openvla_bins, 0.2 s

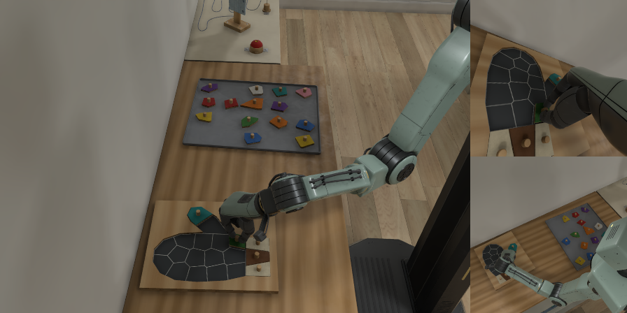R 5 205 1227, -1 71 71, -82 -41 41, 1, tips 19 41 149, 21 69 151, 8 53 87, -13 49 77. Base. Camera 1046, 1 -72 -70

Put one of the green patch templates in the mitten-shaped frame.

128 130 130 128 128 128 0 128 128 128 128 128 128 128 128 128 128 128 128 128 128 128
